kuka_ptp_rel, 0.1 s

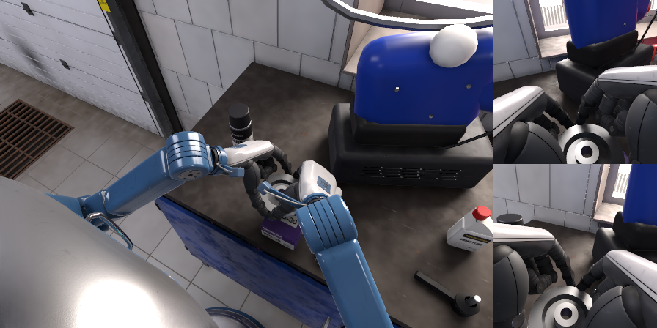R joints 9 30 -31 142 21 -84 60, 513 -50 988, 1 47 -89, 100 0 1, 76, tips 21 1 177, 21 132 178, 9 63 90, -14 59 81, -31 59 73. L joints 14 23 -40 139 14 -87 64, 517 -21 989, 1 -48 -88, -100 0 -1, 81, tips 20 5 176, 20 -130 178, 9 -64 89, -14 -61 80, -31 -59 73. Torso joints 468. Camera 156 -217 1673, 46 36 -81, 52 -85 -9

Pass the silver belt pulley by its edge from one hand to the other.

R: PTP_REL {A1 0.09, A2 -0.06, A3 -0.05, A4 -0.09, A5 0.06, A6 -0.16, A7 0.02}
R: GRIP(60.5)
L: GRIP(79.3)
L: SET_index({index_x -0.2, index_y -1.5, index_z 0.0})
